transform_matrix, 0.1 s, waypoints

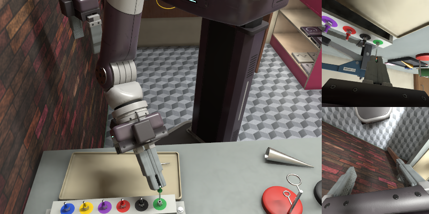R 413 -38 196, 0 0 -100, 0 100 0, 94. L 503 358 91, 15 73 -66, -98 20 0, 4. Camera 698 606 542, -49 -59 -65, -77 64 0
right matrix: -1.000 0.001 -0.002 0.413 0.001 1.000 -0.002 -0.038 0.002 -0.002 -1.000 0.196; gripper: 0.094
left matrix: -0.134 -0.979 0.152 0.503 -0.648 0.203 0.735 0.358 -0.750 -0.001 -0.661 0.091; gripper: 0.004

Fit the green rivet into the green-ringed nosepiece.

right matrix: -1.000 0.001 -0.001 0.413 0.001 1.000 -0.001 -0.038 0.001 -0.001 -1.000 0.196
left matrix: -0.131 -0.979 0.156 0.503 -0.653 0.204 0.730 0.357 -0.746 -0.006 -0.666 0.086
